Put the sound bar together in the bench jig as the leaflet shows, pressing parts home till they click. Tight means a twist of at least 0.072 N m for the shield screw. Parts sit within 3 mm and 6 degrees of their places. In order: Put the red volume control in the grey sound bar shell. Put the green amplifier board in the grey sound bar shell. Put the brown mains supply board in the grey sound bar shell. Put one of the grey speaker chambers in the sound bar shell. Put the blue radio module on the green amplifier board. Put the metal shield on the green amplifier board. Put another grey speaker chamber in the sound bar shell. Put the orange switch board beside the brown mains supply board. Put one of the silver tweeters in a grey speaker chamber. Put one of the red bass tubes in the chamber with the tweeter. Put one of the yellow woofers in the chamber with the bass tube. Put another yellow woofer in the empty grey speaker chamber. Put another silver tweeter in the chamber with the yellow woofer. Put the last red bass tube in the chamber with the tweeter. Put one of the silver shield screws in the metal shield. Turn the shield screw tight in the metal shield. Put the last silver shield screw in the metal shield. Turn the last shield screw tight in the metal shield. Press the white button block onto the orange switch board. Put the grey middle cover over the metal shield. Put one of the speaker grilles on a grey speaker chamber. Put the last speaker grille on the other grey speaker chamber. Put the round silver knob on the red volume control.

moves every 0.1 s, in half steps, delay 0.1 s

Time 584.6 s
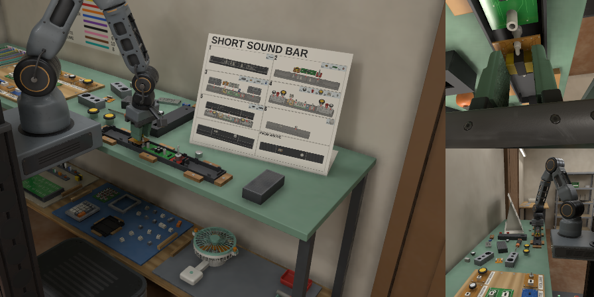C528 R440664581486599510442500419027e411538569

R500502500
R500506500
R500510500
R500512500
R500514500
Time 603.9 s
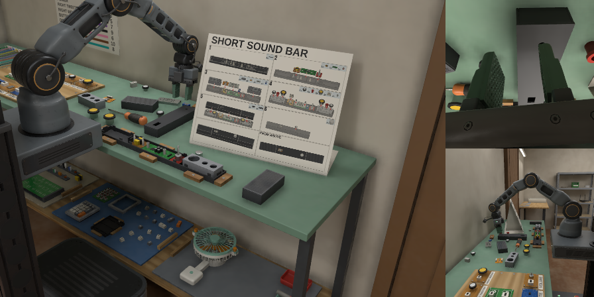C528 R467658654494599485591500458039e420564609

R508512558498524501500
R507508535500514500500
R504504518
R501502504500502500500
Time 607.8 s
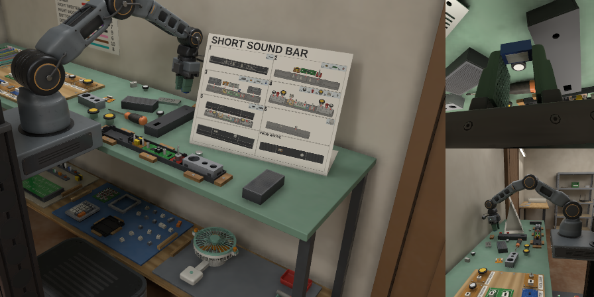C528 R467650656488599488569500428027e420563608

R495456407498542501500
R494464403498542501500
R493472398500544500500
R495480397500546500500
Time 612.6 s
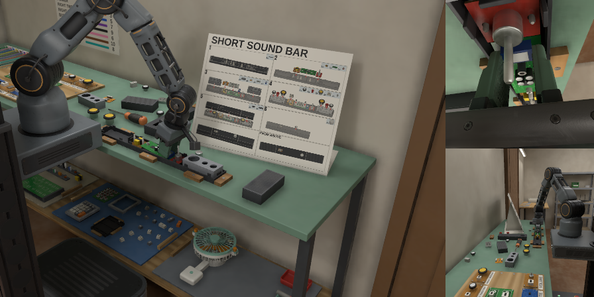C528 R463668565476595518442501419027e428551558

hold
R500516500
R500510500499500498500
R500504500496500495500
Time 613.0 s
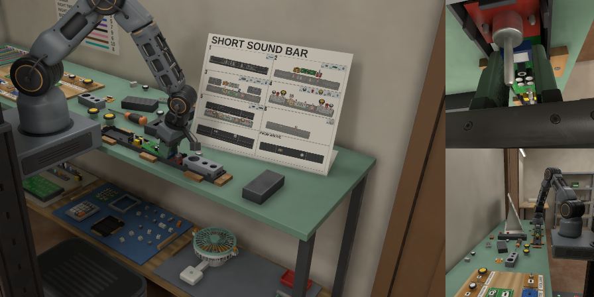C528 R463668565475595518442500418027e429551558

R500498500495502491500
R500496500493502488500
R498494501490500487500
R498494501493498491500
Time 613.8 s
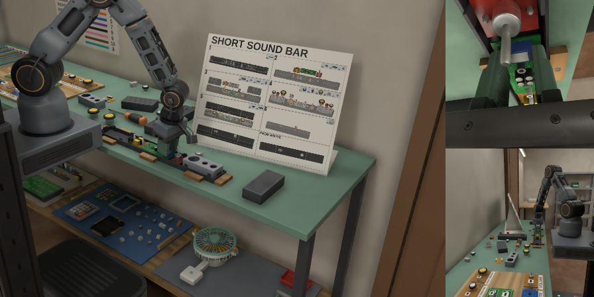C528 R463667565485598511441500419027e425547560

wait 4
R500502500
R500504500
hold
R500502500500500500510
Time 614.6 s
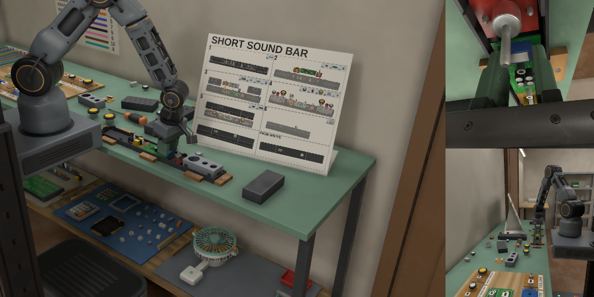C528 R463668565486598511442500419027e425547561

R500502500500500500505
hold
hold
R500498500
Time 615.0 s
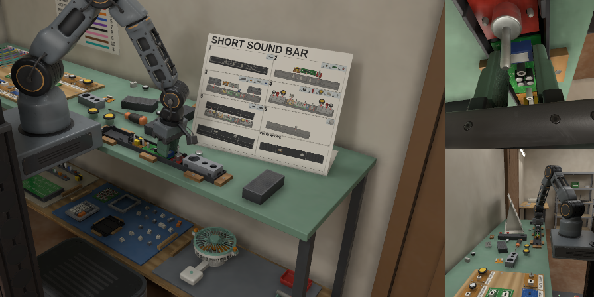C528 R463668565486598510442500419032e425547561

R500494500
R500488500
R500480500
R500476500
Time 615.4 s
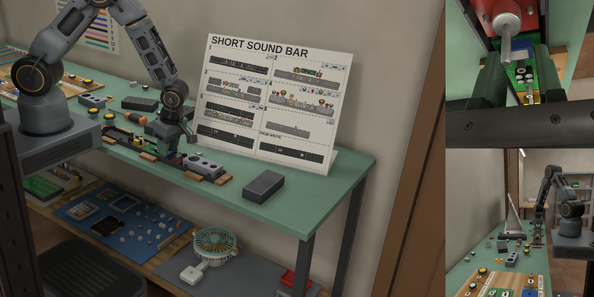C528 R463667565486598511442500419032e424547561

R500478500
R500482500
hold
hold
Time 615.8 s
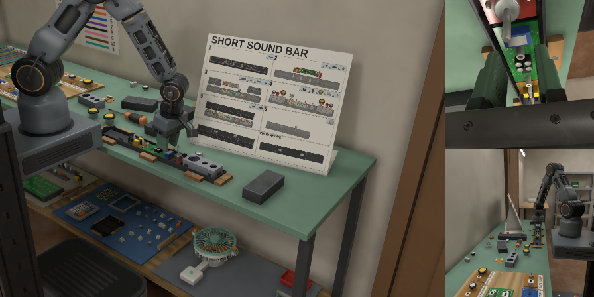C528 R463662565486598511442500419032e421544561

hold
R499498511499498498500
R497496525499498498519
R495494548499496498500
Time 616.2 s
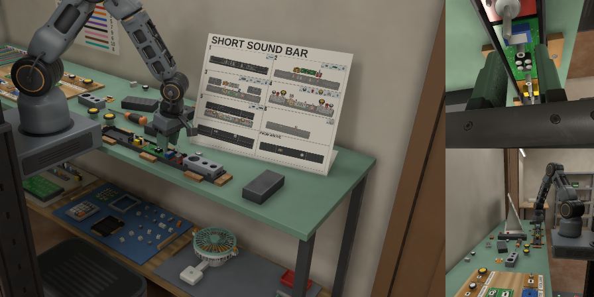C528 R463662566486598510442500418032e421544561

R494494569499494498500
R490494590498492497500
R489496601498490497500
R488496607498490497500
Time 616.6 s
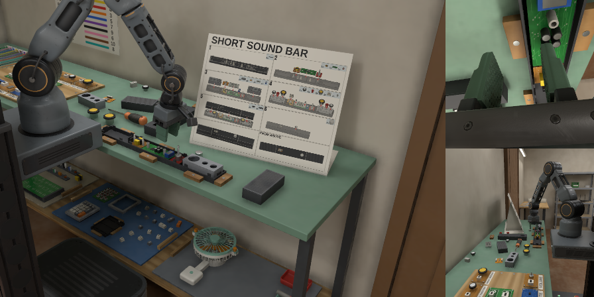C528 R461661580487599508446500416047e419543568

R489498608499490496500
R489500608499490496500
R489500608499490496500
R490500610499490496500
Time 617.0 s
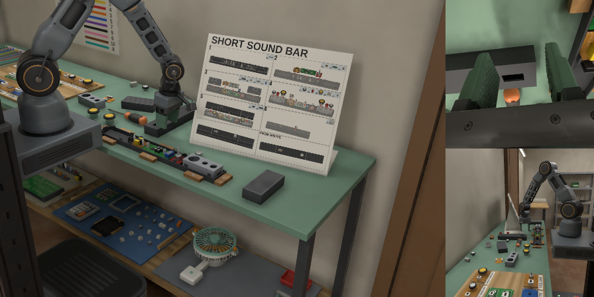C528 R459660600489599506451500413051e416543580

R490500610499490496500
R489500608499490496500
R489500608499490496500
R490502610499490496500
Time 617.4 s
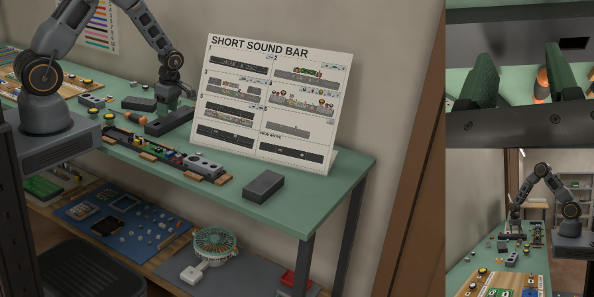C528 R456660626492600503459500409051e415546592

R490502610499490496500
R489502608499490496500
R491500607499490496500
R491502607499490496500
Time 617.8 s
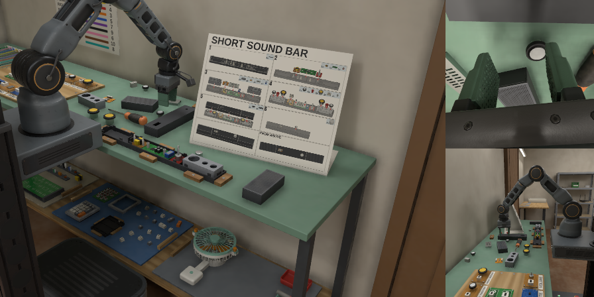C528 R453660650495600501466499406051e413553604

R489504606501490494500
R491506594501490494500
R494506579500492497500
R495506555500496497500
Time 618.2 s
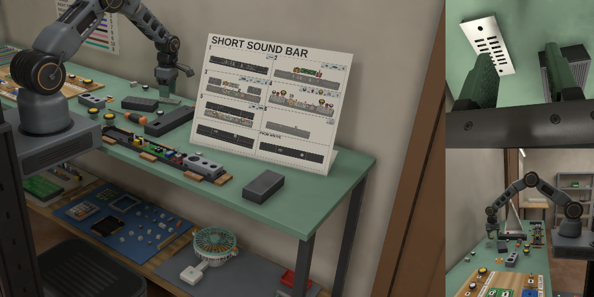C528 R451661672499600500473500404051e411562615

R496506534500498497500
R498502517
hold
hold
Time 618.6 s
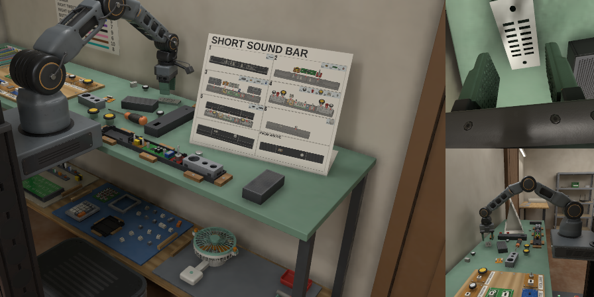C528 R450662680500600500475500403051e411568620

hold
R502506499
R503514498500498500500
R505526496
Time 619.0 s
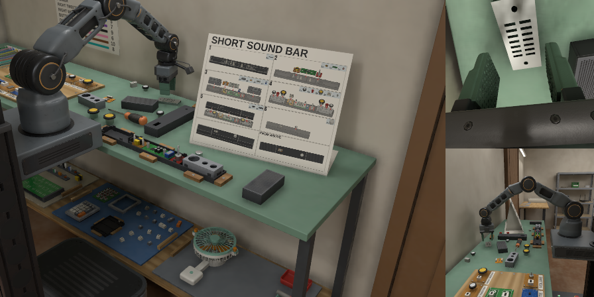C528 R450663680500600500475500403051e411568620

R505534496
R502538496
R503534498
R502524499
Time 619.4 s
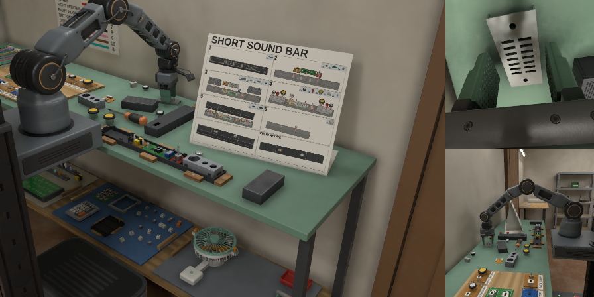C528 R451669680500600500476500403051e412572621

R502512499
R499506498
hold
hold
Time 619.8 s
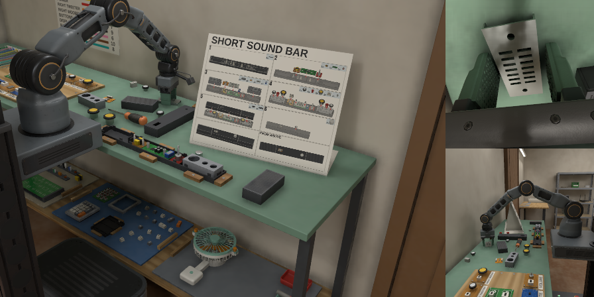C528 R451673679500600500476500403051e413574622

R500500500
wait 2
R500500500500500500460
R500500500500500500460
R500500500500500500460
hold
R500500500500500500460
R500500500500500500460
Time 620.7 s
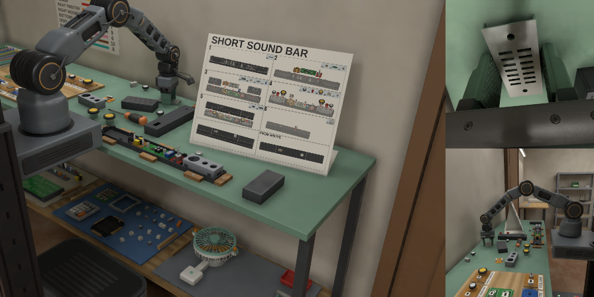C528 R451673679500600500476500403044e413574622

hold
hold
R502496499
R502488496
R504474486
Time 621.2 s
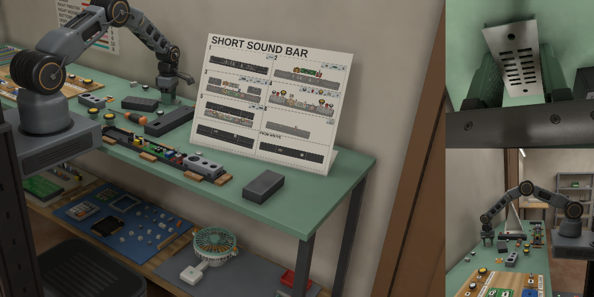C528 R451673679500600500476500403039e413574622

R509460473500502500500
R515450452500506500500
R519446431500510500500
R521450411498512501500
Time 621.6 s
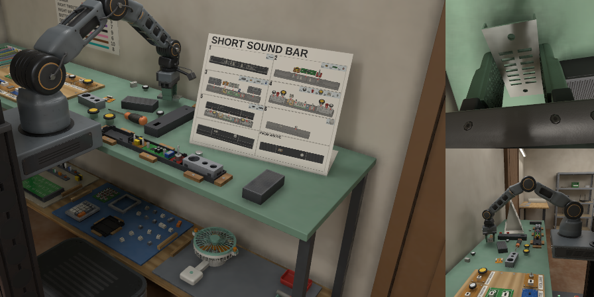C528 R453665673501600500474500403039e413566617

R523458400498512501500
R521468394500512500500
R515476391500512500500
R511482389498512501500
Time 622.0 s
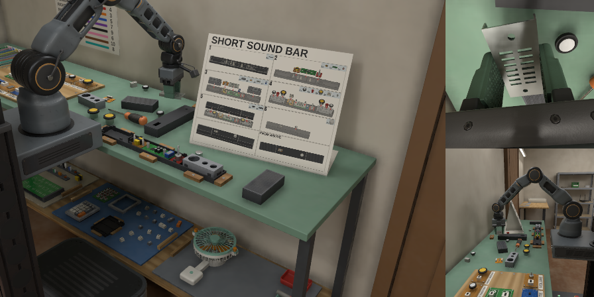C528 R458656653500600500466500406039e413553604

R507486387498512501500
R503490385500512500500
R500494385500512500500
R497496387498510501500
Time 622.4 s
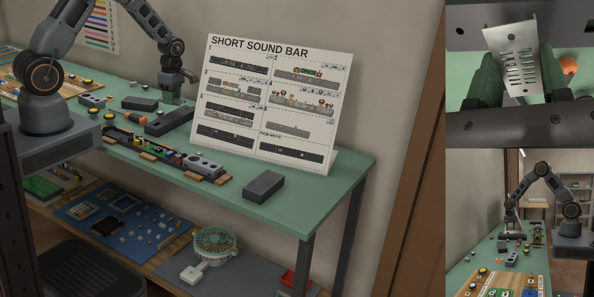C528 R460653632500600500458500409039e411544591

R494500387498510501500
R492504387497510500500
R489508386499510498500
R486514389500510500500
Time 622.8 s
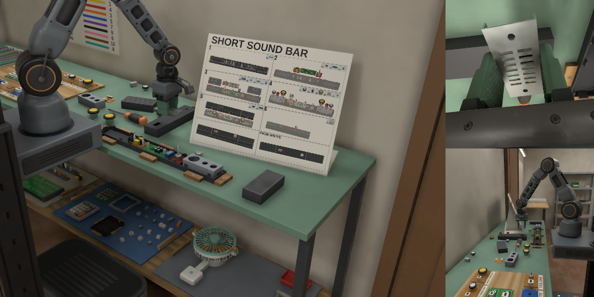C528 R459653607500600501451500413039e409539580

R484522390498510501500
R484528400498510501500
R485534417500508500500
R490534439
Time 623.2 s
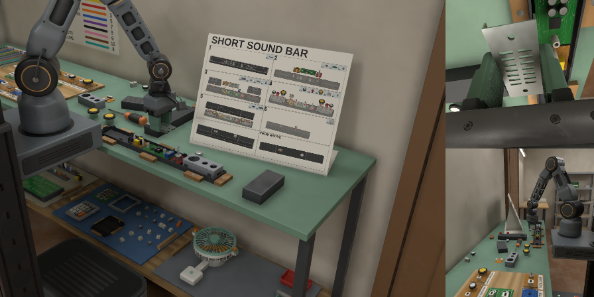C528 R456657581500600500444500417039e409537570

R493528462497502500500
R498516481
R499508493500502500500
hold
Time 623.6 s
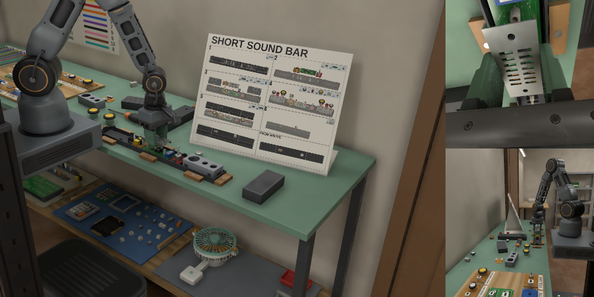C528 R454663572500600500442500418039e413539567

hold
R500500500
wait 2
R500502500
R500506500
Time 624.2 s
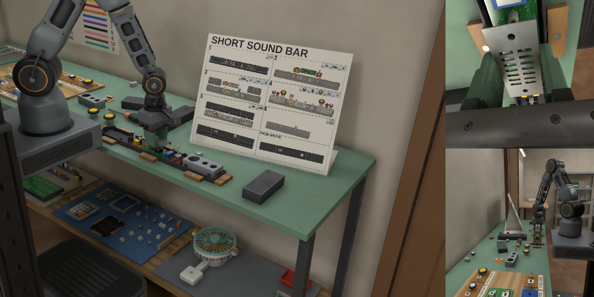C528 R454663571500600500442500419039e413539567

R499510498499498498500
R499510498
R500510500
R500508500
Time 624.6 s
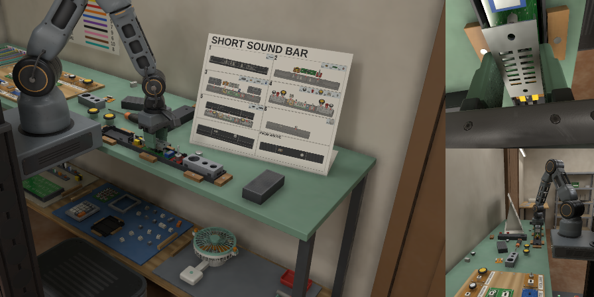C528 R454665571501600500442500418039e415540567

R500506500
R500504500
hold
R500502500
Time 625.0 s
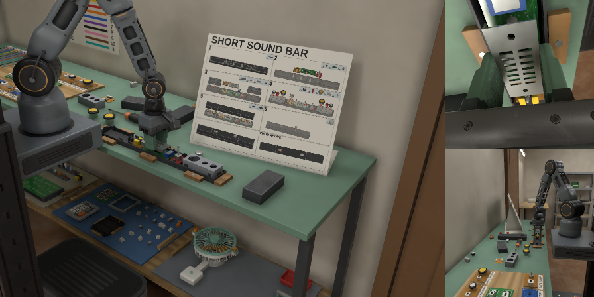C528 R454666571501600500442500418039e416541567

hold
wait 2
R500500500
R500502500
R500504500
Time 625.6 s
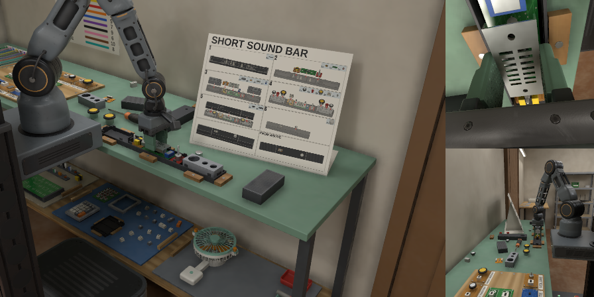C528 R454667571501600500442500418039e416541567

R500508500
R500508500
R500508500
R500506500
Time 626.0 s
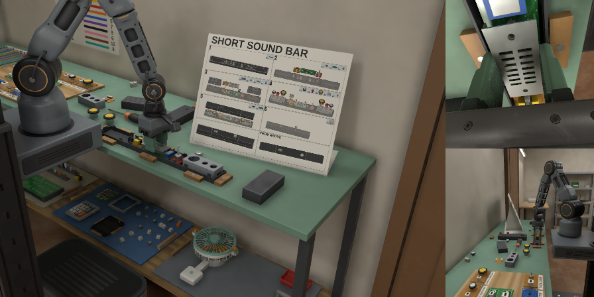C528 R454668571501600500442500418039e417542567

R500506500
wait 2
R500506500500500500510
R500506500500500500509
hold
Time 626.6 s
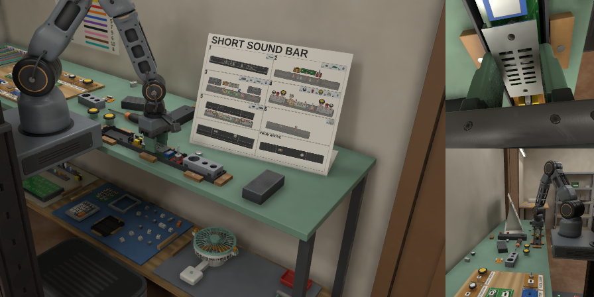C528 R454668571501600500442500418039e418542567

hold
R500504500
hold
R500500500
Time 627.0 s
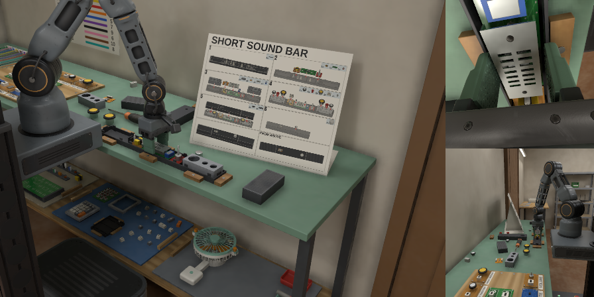C528 R454669571501600500442500418049e418542567

R500494500
R500484500
R500474500
R500466500
R500460500
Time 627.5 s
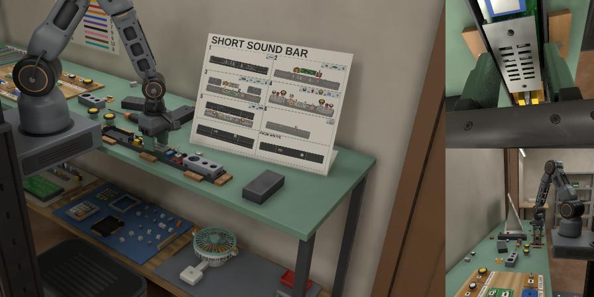C528 R454666571501600500442500418048e415540567

R500458500
R500462500
R500472500
R500482500
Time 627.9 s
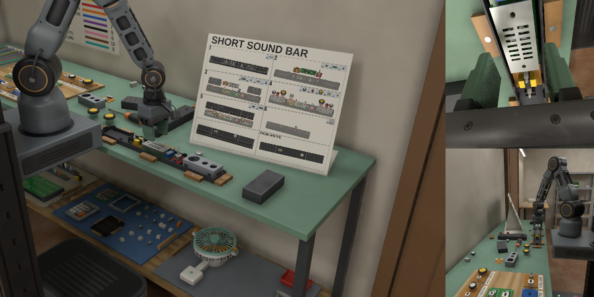C528 R454657571501600500442500418048e408536566

R500490500
hold
hold
hold
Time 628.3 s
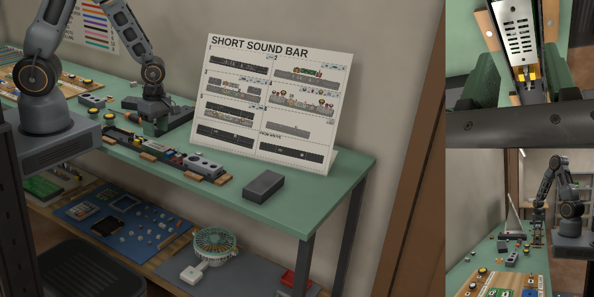C528 R454655571501600500442500418048e406535566

B496500500
B484500500
B468500500
B455500500
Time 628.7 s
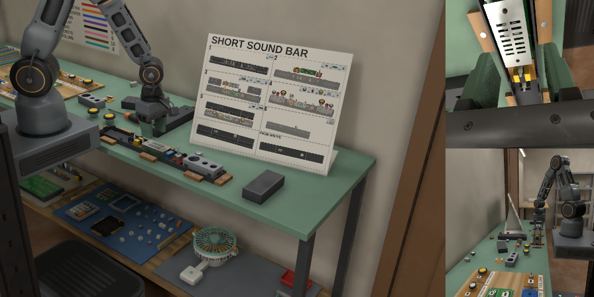C528 R451655568500600499442500418048e404535564

B450500500
B453500500
B463500500
B478500500
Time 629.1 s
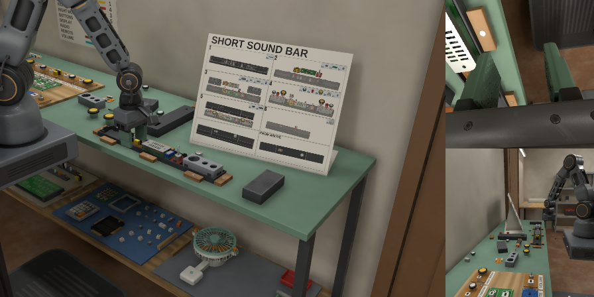C528 R440655553501600500442500418048e392535548

hold
hold
hold
hold
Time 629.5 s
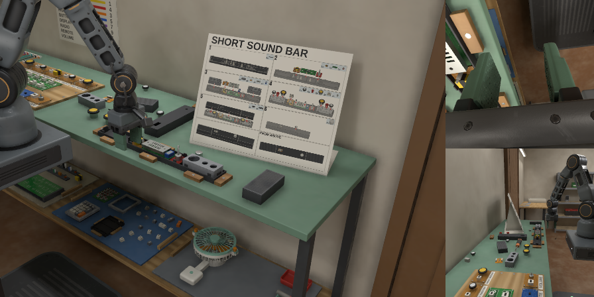C528 R437655549501600500442500418048e389535543

hold
hold
R495498509
R487496526500500500509
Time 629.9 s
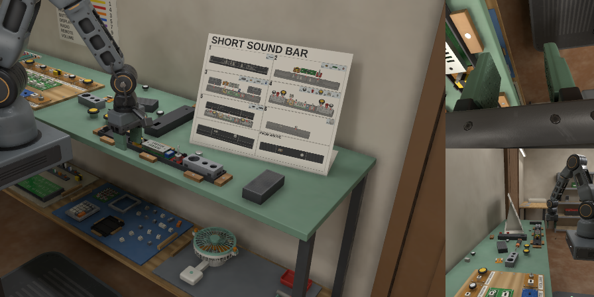C528 R437655549501600500442500418048e389535543

R476494547500502500500
R467494565
R458496582500502500500
R452498594
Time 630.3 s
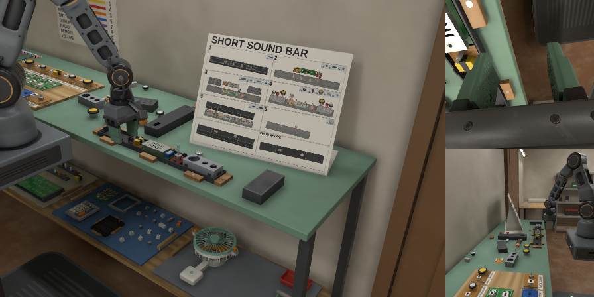C528 R431654560501600499442500419057e386534547

R447500601500502500500
R447502601
R449504602503504500500
R448504602
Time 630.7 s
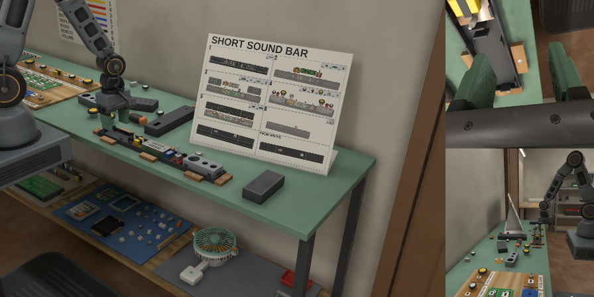C528 R421654579501600499441499419057e381533555

R449504602
R449504600501502502500
R450506601501504502500
R449506602
